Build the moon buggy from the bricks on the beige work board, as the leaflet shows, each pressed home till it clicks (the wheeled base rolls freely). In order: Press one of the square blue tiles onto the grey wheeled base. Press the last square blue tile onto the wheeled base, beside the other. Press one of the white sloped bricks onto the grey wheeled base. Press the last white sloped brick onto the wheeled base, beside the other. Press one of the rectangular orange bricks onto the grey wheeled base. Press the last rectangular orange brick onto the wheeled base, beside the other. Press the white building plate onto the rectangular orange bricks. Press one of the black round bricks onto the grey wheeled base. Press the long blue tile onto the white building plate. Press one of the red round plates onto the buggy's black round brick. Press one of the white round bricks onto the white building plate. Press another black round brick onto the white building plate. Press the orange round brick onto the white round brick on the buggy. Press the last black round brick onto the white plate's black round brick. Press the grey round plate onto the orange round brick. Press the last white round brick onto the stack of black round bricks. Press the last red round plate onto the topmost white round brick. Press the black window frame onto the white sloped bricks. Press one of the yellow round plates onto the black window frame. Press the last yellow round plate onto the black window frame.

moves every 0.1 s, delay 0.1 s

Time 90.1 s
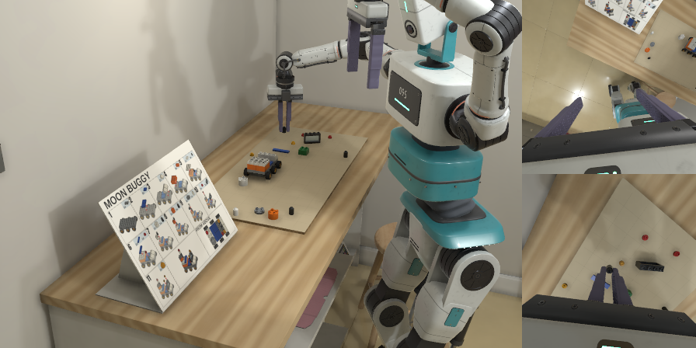C525 R515712806500600501600500503015e587627793 L553601602500600500481500598128e608563560

R486495435499514500500
R486495435499514500500
R485496435499515500500
R486496437499515500500
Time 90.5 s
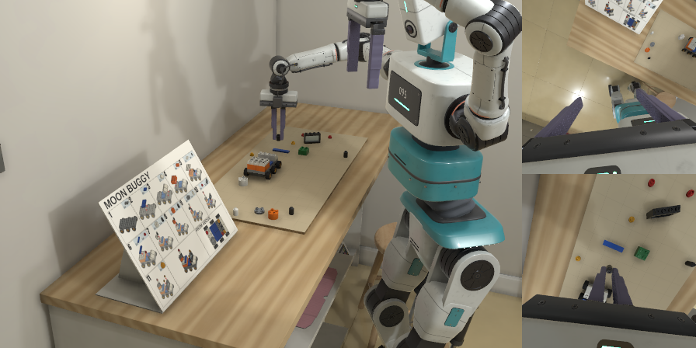C525 R510710781500600501599500484015e584628793 L553601602500600500481500598128e608563560

R487495442499513500500
R489496450499511500500e475508492
R492503464499508500500e481504493
R495508478499505500500
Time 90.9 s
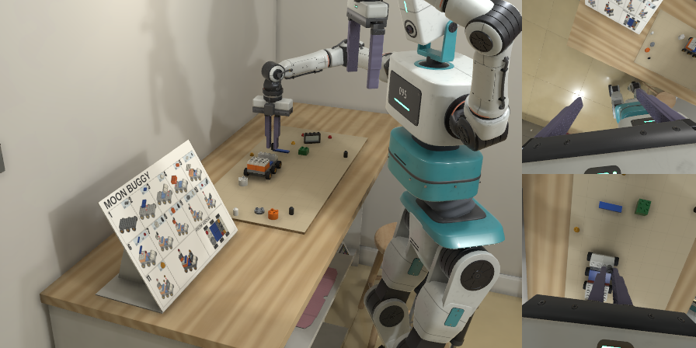C525 R504708757500600500594500466015e573633789 L553601602500600500481500598128e608563560

R498507491
R500503498
hold
hold
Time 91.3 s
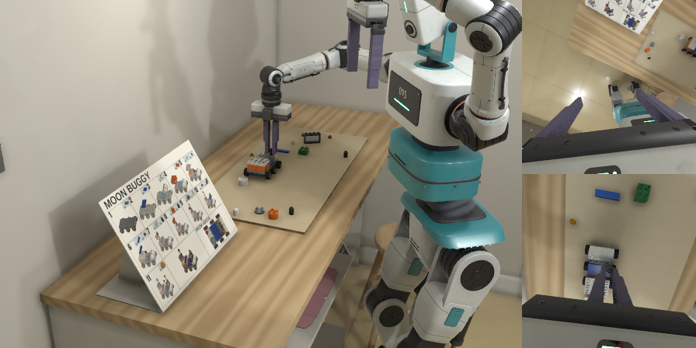C525 R504711753500600499593500463015e570634788 L553601602500600500481500598128e608563560

R500503500
R499507500
R499509501
R500509501
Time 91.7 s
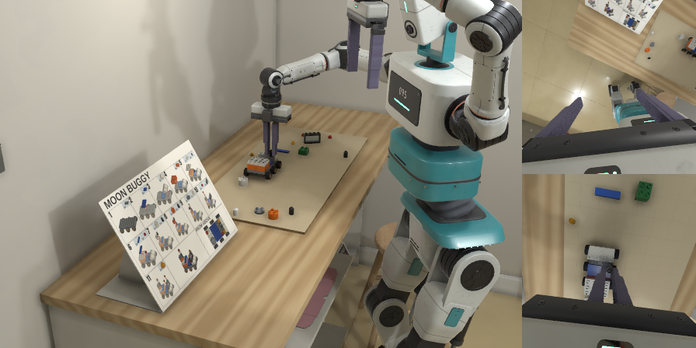C525 R504712753500600499593499463015e570634788 L553601602500600500481500598128e608563560

R501507502
R502506502
R501505502
R500503501
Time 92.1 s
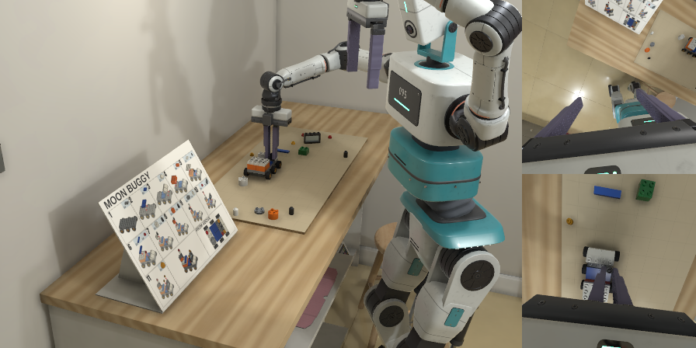C525 R504716754500600499593500463015e570635788 L553601602500600500481500598128e608563560

R500503500
R500503500
R500503500
R500503500
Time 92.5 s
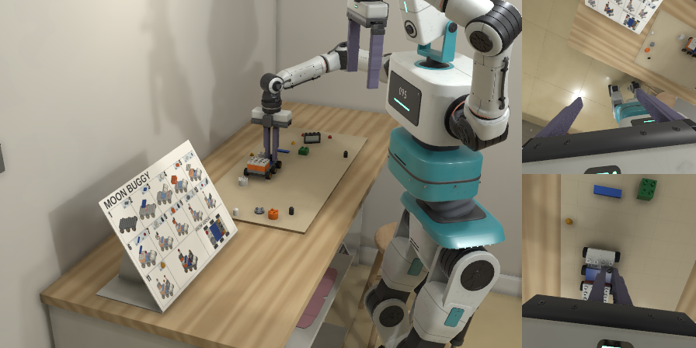C525 R504717754500600499593500463015e570635788 L553601602500600500481500598128e608563560

R500505500
R500507500
R500506500
hold
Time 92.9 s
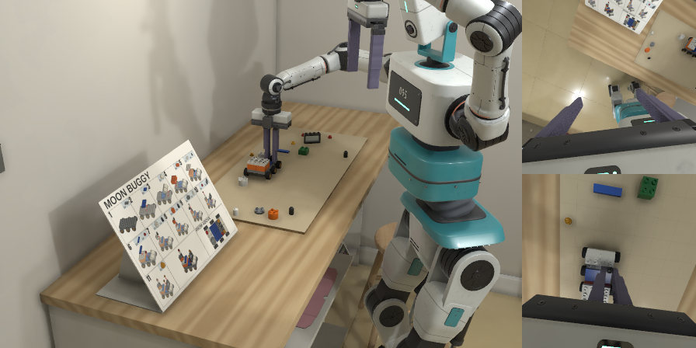C525 R504718754500600499593500463015e570635787 L553601601500600500481500598128e608563560

hold
R501502500
R501500500500500500510
hold
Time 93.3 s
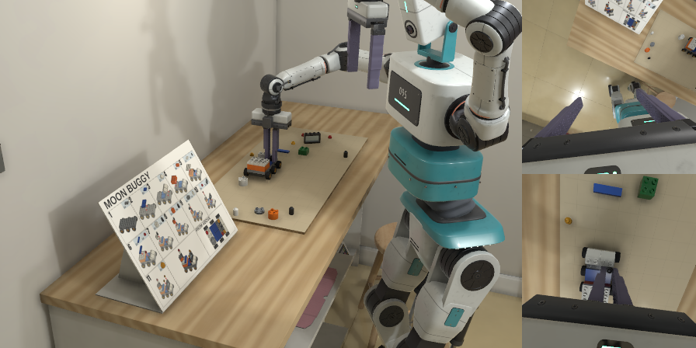C525 R504718754500600499593500463015e570635787 L553601602500600500481500598128e608563560

hold
hold
hold
hold
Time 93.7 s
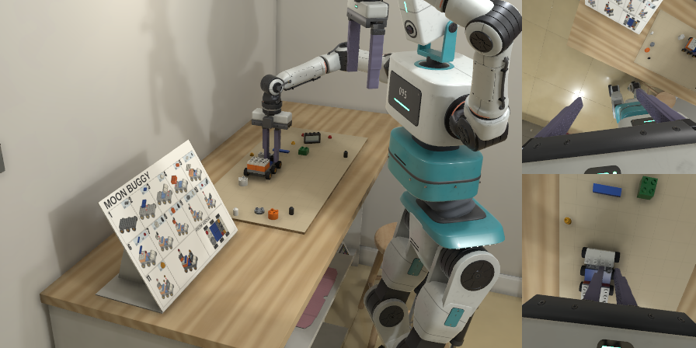C525 R504718754500600499593500463025e570635788 L553601602500600500481500598128e608563560

R499498500
R499490500
R500482501
R502483508
R504489517500500500540
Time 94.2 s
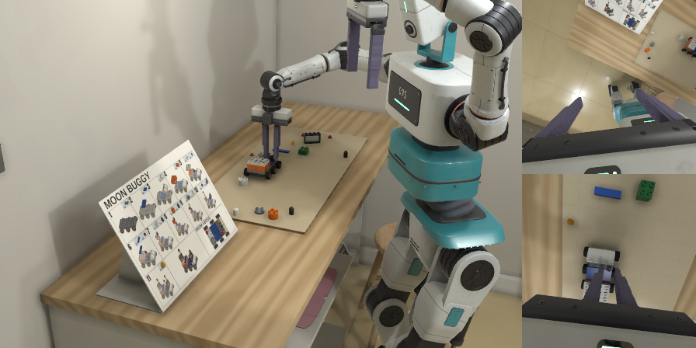C525 R504714754500600499593500463025e570634788 L553601602500600500481500598128e608563560

R507495532500501500540
R511501546500501499540
R513506557500500500540
R515510562501500500540
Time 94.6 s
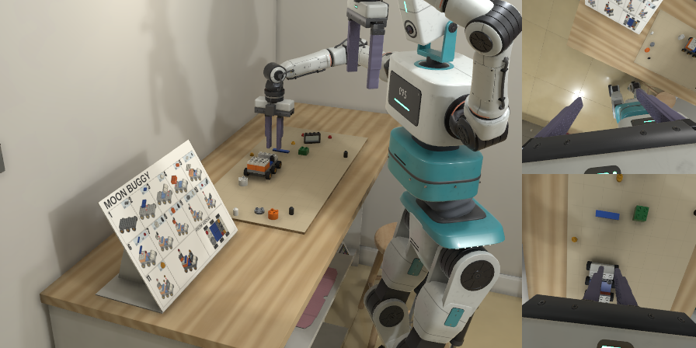C525 R508711771500600499593499462046e580630792 L553601602500600500481500598128e608563560

R514511559501500500519
R512511551
R508514537
R505515523
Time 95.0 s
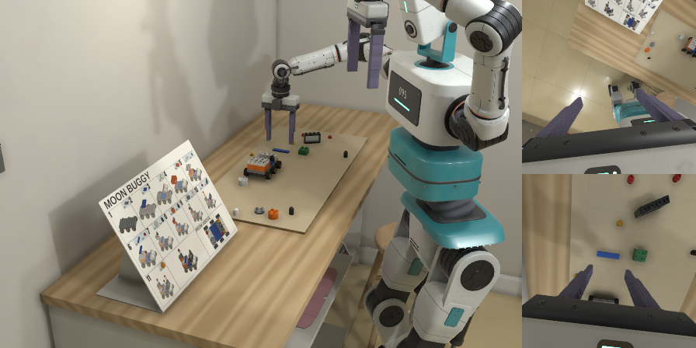C525 R513716793500600500593500462076e585628793 L553601602500600500481500598128e608563560

R502510510
hold
hold
hold
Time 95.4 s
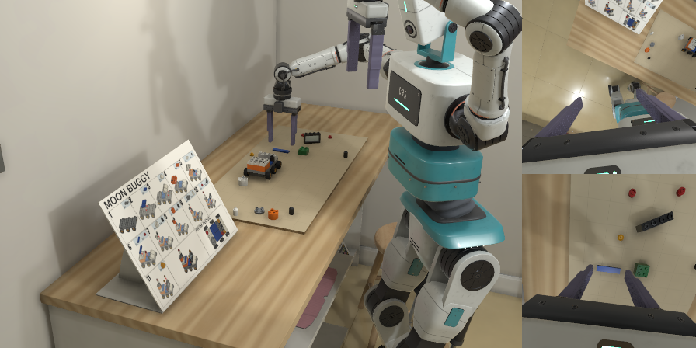C525 R514720799500600500593500462076e585628793 L553601602500600500481500598128e608563560

R500505499
R499510498
R499513497
R499513497
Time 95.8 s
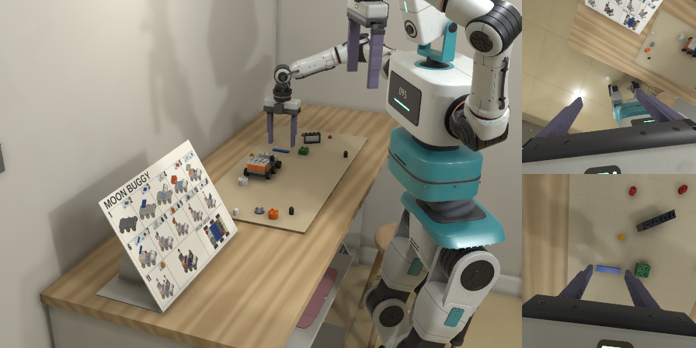C525 R514722799500600500593500462076e584629793 L553601602500600500481500598128e608563560

R499510498
R499507500
R500505501
R500503500
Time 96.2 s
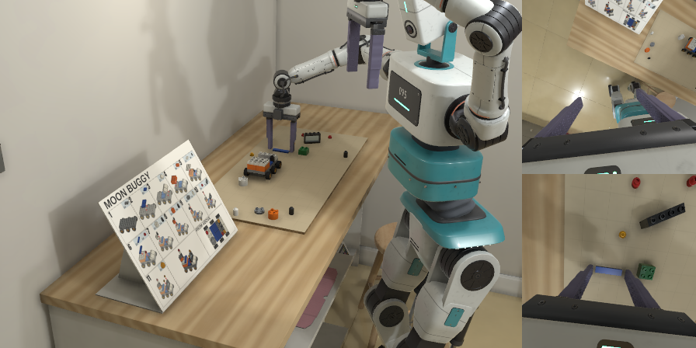C525 R514727798500600500593500462076e583630792 L553601602500600500481500598128e608563560

hold
hold
R500500500500500500493
hold
hold
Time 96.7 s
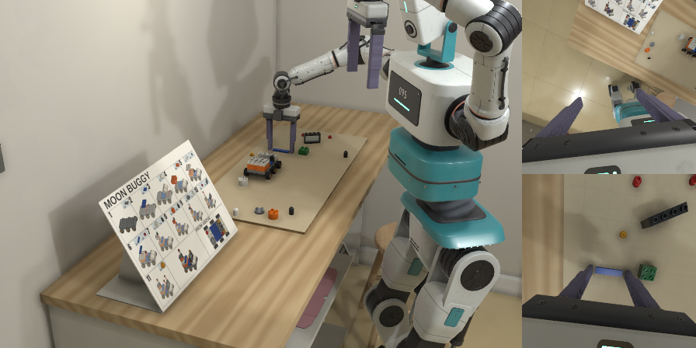C525 R514727798500600500593500462076e582630792 L553601602500600500481500598128e608563560

hold
R500500500500500500493
hold
R500500500500500500493
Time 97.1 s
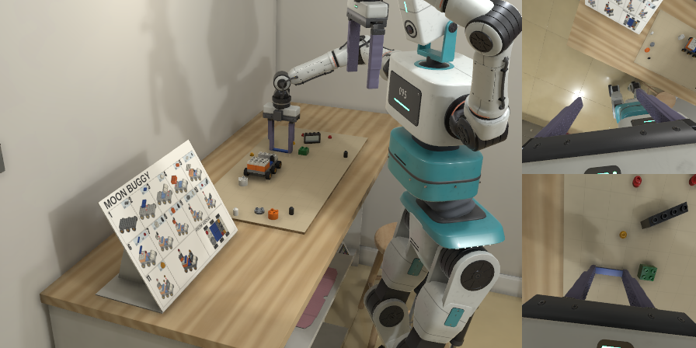C525 R514727798500600500593500462063e582630792 L553601602500600500481500598128e608563560

hold
hold
R500500500500500500504
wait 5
R498494494
R495487486
R490479475
R486473462
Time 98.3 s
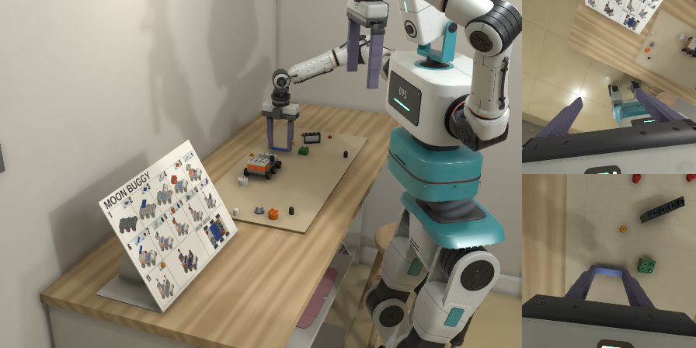C525 R511722792500600500593500462063e582630792 L553601602500600500481500598128e608563560

R482470450
R478472443
R477480441
R478489441e467509487
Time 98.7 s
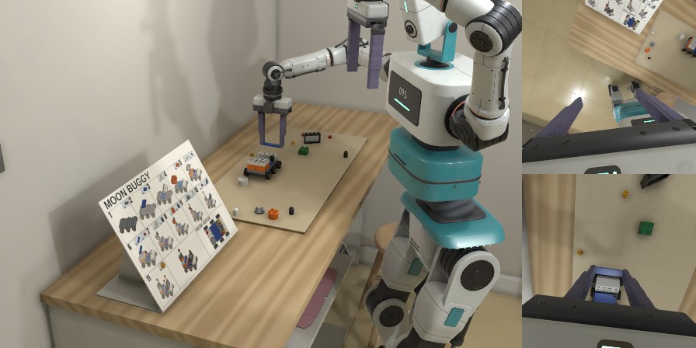C525 R504711771500600500593500462063e577632791 L553601602500600500481500598128e608563560

R481493448e469505486
R484494457499499500500e473505486
R489501470
R493507483
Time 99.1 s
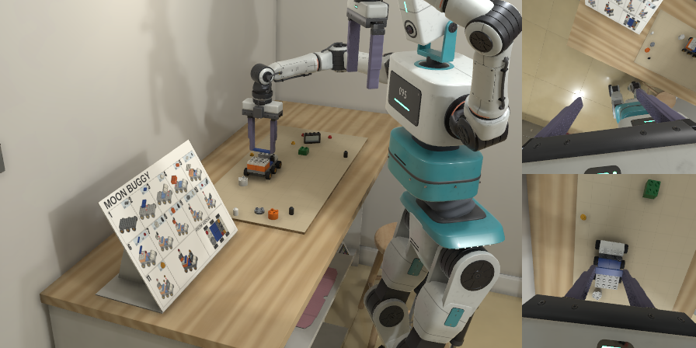C525 R496708750500600500593500463063e564635784 L553601602500600500481500598128e608563560

R497506492
hold
hold
hold
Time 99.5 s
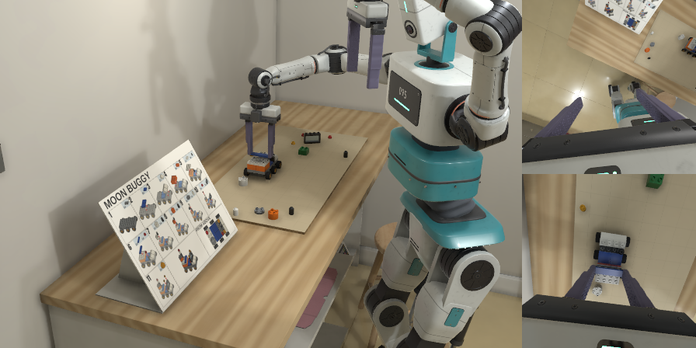C525 R495710747500600500593500463063e560637782 L553601602500600500481500598128e608563560

R500501500
R500503500
R500504500
R500504500
R500504500
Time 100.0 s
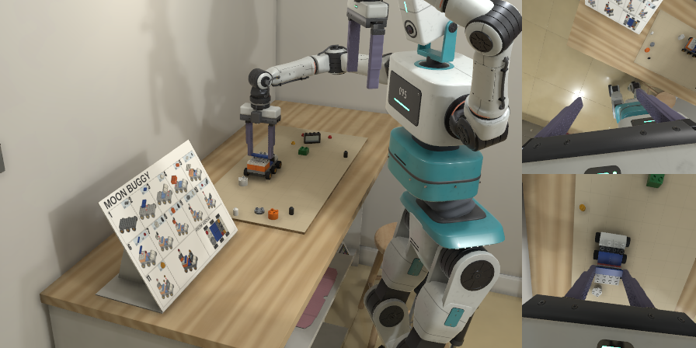C525 R495711747500600500593499463063e560637782 L553601602500600500481500598128e608563560

R500504500
R500505500
R500507500
R500510500
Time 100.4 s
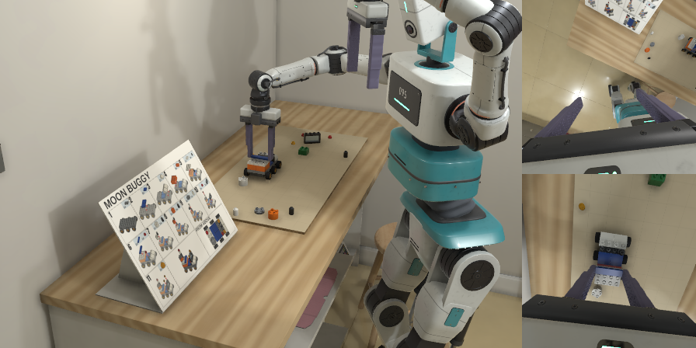C525 R495712747500600499593500463063e560637782 L553601602500600500481500598128e608563560

R500512501
R501511502
R501511502
hold
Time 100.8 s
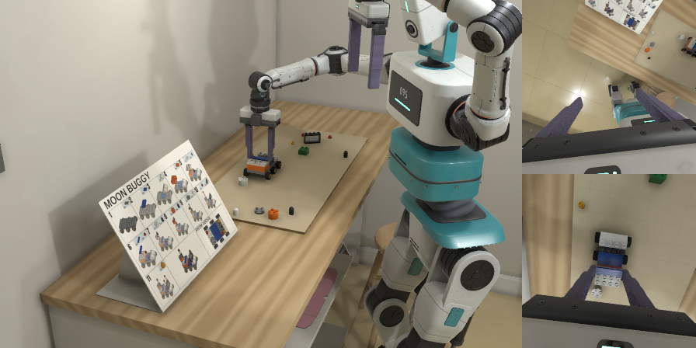C525 R494713746500600499593500463063e560638782 L553601601500600500481500598128e608563560

hold
hold
R501505502
R501501502501500500510
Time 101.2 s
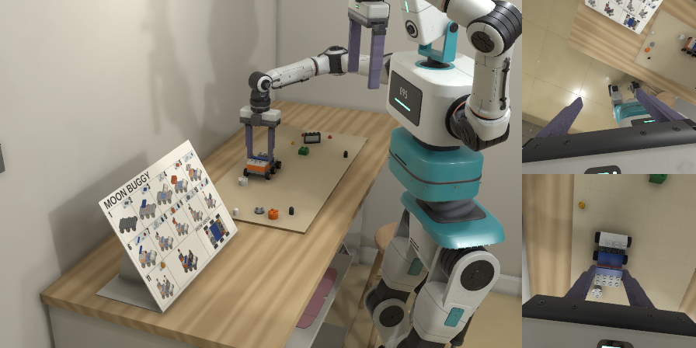C525 R494713746500600499593500463063e560638782 L553601601500600500481500598128e608563560

R501500502501500500509
hold
hold
R500500500
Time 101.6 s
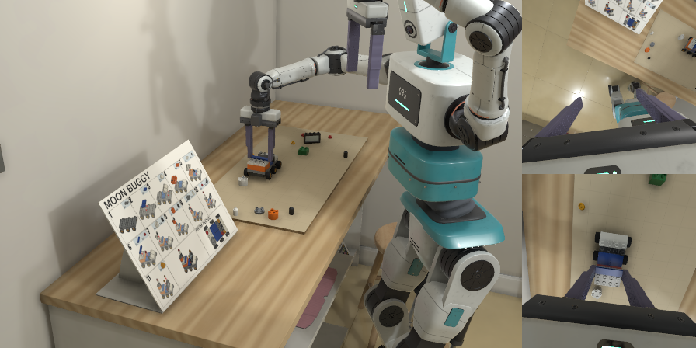C525 R495713747500600500593500463071e560638782 L553601602500600500481500598128e608563560

hold
R500498500
R501492501
R502487505
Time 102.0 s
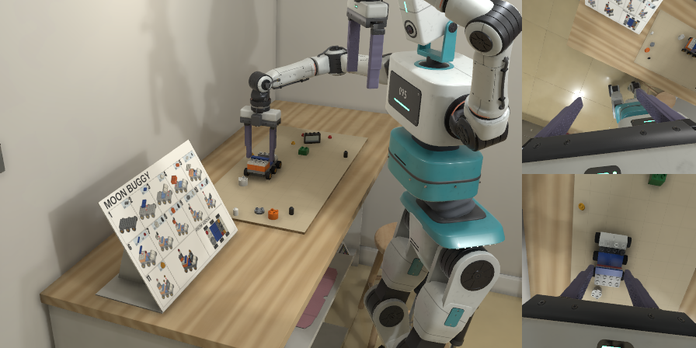C525 R495713747500600500593500463072e561637783 L553601602500600500481500598128e608563560

R507489516
R513494528500500500493
R519500542
R524503552
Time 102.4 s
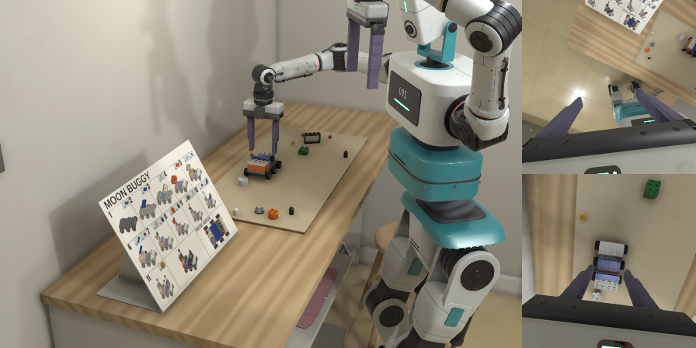C525 R498709754500600500593500463072e566635786 L553601602500600500481500598128e608563560

R527504557
R528504559500500500493
R528504560
R528505560500500499493
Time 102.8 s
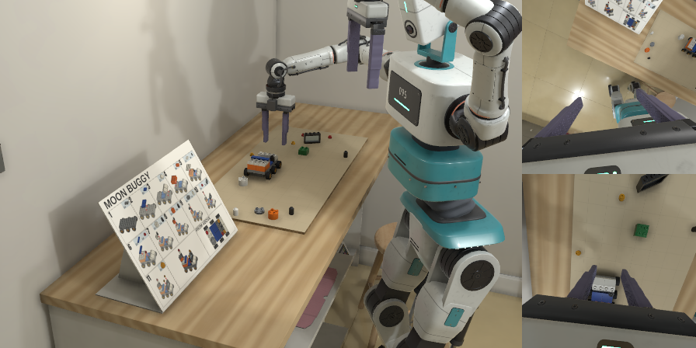C525 R509710778500600500593500463058e582629792 L553601602500600500481500598128e608563560

R527504560
R527504559500500500493
R528505559
R527504560501500500493e511499501
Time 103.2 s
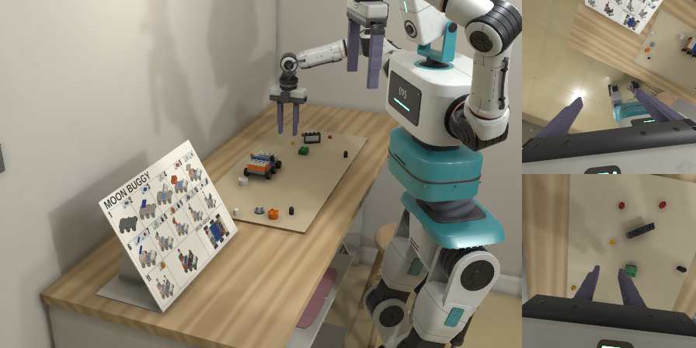C525 R523712808500600499593500463044e594623794 L553601602500600500481500598128e608563560

R527504559
R525505555501500500493
R521510545
R515515533501500500493
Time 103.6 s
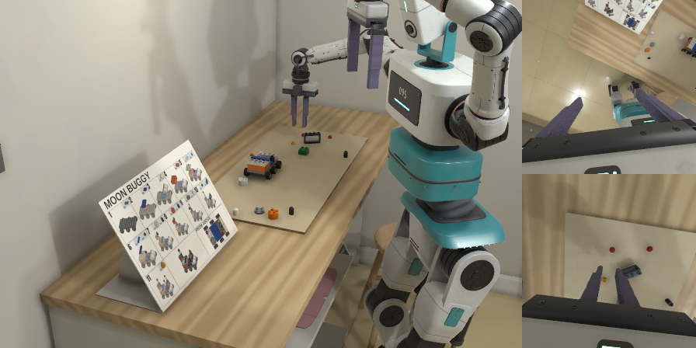C525 R533714831500600499593500463030e595624794 L553601602500600500481500598128e608563560

R509514520
R504510509501500500493
hold
R499501500500500500496
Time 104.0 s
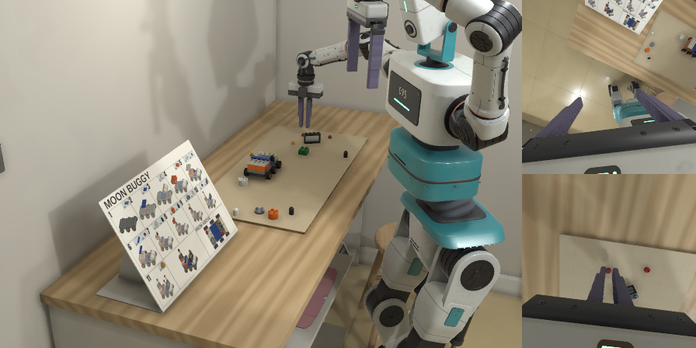C525 R538720841500600500593500463016e591627794 L553601602500600500481500598128e608563560

hold
hold
R499504497
R498508494
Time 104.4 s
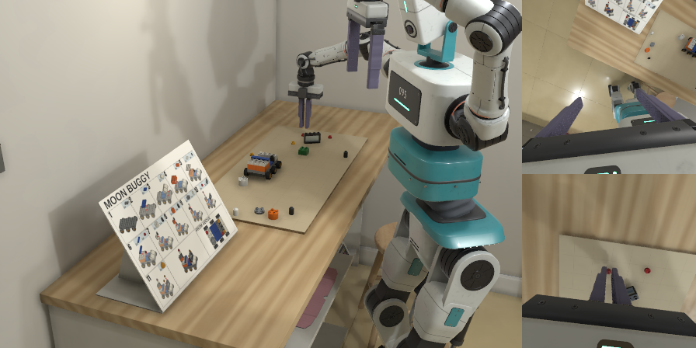C525 R538720841500600500593500463012e590627794 L553601602500600500481500598128e608563560

R498511493
R498512494
R499510496
R499507499
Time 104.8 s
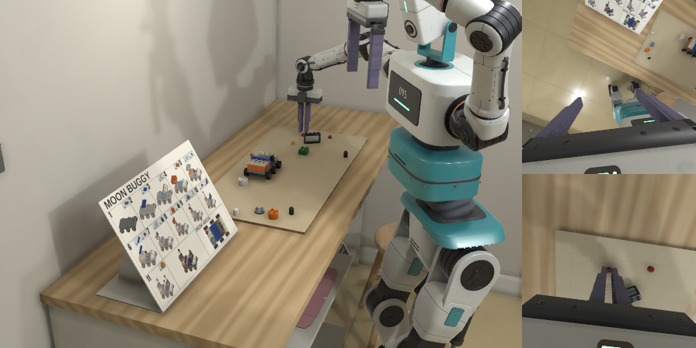C525 R537724838500600500593500463012e590627794 L553601602500600500481500598128e608563560

R500505500
R500503500
hold
hold
R500502500500500500497
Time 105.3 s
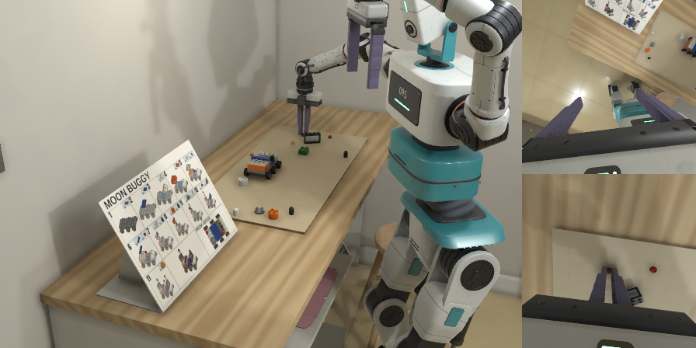C525 R537726838500600500593500463012e589628793 L553601602500600500481500598128e608563560

hold
hold
R500502500500500500497
hold
hold
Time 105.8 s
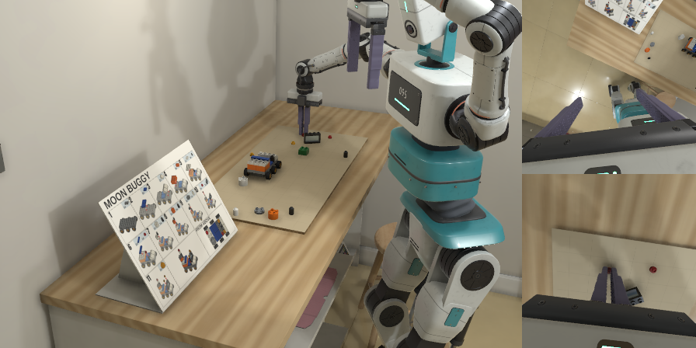C525 R537726838500600500593500463008e589628794 L553601601500600500481500598128e608563560

hold
hold
R495494494
R490486485
R483473473
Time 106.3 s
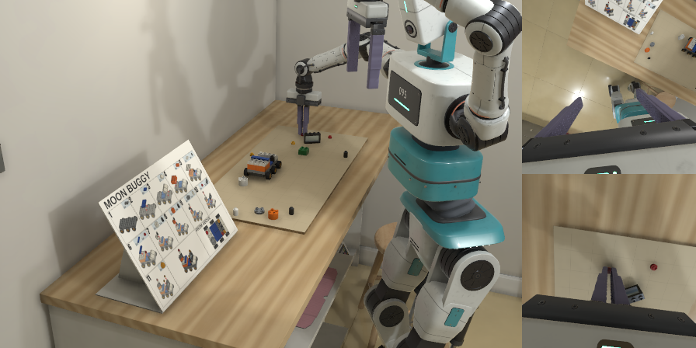C525 R535725836500600500593500463008e590627794 L553601602500600500481500598128e608563560

R475466462
R470473452
R468486445
R469494441
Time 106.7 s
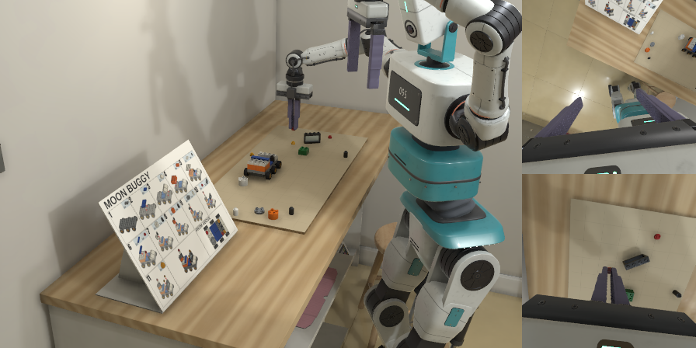C525 R524713818500600500593501463008e593624794 L553601602500600500481500598128e608563560

R471496440
R475497439
R479497437
R482497436
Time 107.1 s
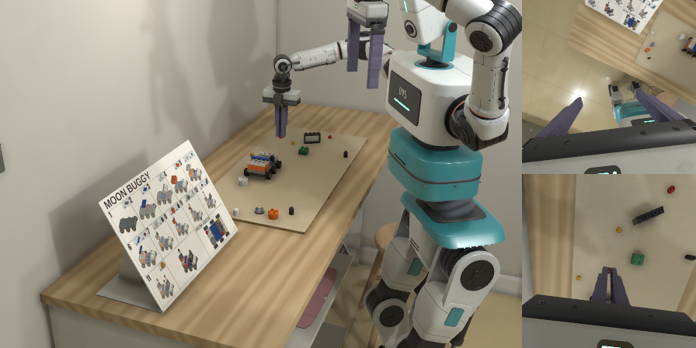C525 R512711791500600501593500463008e587627793 L553601602500600500481500598128e608563560

R484497437
R488497442
R491497449
R494498464e482505494
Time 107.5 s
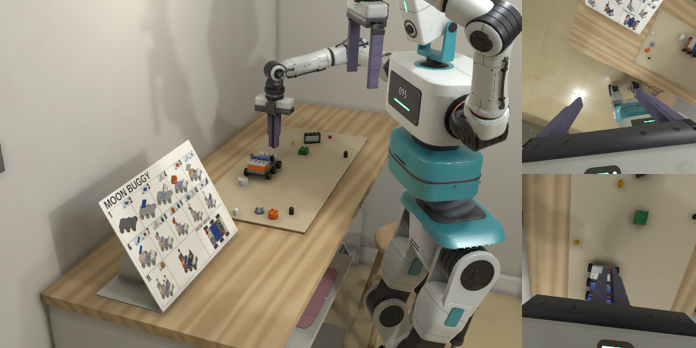C525 R506709761500600500593500463008e575633790 L553601602500600500481500598128e608563560

R497500478e489500496
R499500490
hold
hold
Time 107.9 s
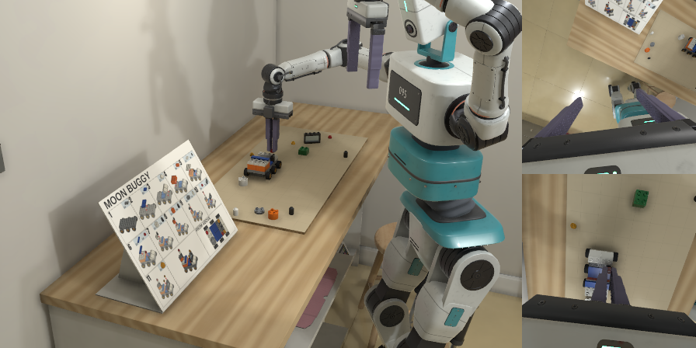C525 R505709755500600500593500463008e572633789 L553601602500600500481500598128e608563560

hold
R500504501500501500500
R500508501
R500507500
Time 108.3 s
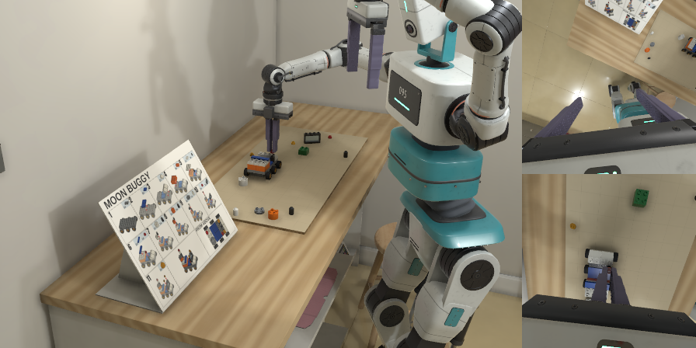C525 R505710756500600500592500462008e572633789 L553601602500600500481500598128e608563560

R500505500
R500504500
R500504500
R500506500
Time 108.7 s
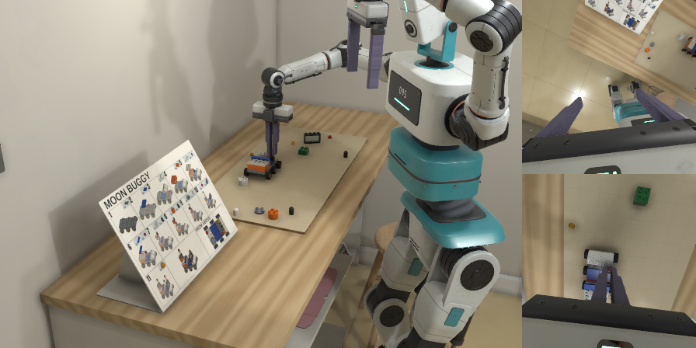C525 R505713756500600500592500462008e571634788 L553601602500600500481500598128e608563560

R500508500
R500509501
hold
hold
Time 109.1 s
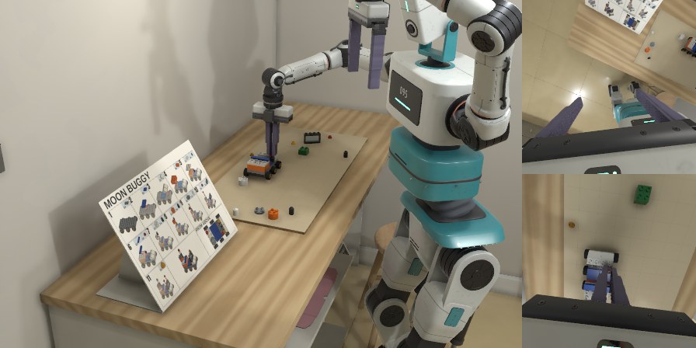C525 R505713755499600500592501462008e571634788 L553601601500600500481500598128e608563560

R500506502
R500503502
R500502501
R500502501
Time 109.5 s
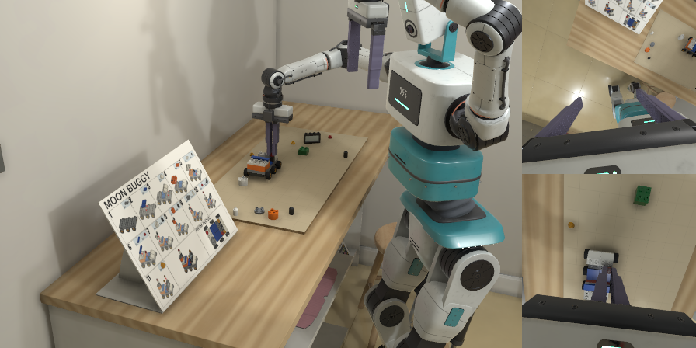C525 R505713756500600500592500462008e571634788 L553601602500600500481500598128e608563560

R500501501
R500499501
R500497500
R500494500
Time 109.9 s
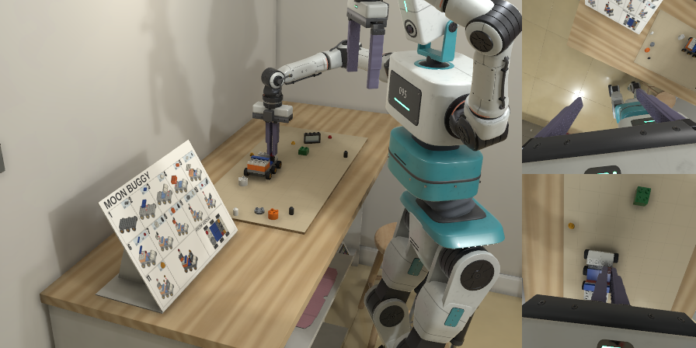C525 R505712756500600500592500462008e572634788 L553601602500600500481500598128e608563560

R500495500
hold
hold
R500501500
R500502500
